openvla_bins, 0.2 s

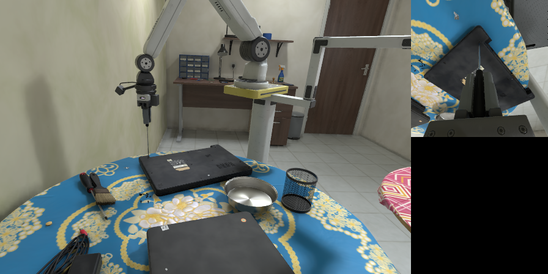R -204 -60 809, -4 94 34, 10 -33 94, 11. Camera 401, 4 -94 -34

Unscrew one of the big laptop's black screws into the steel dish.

127 126 127 126 160 140 0
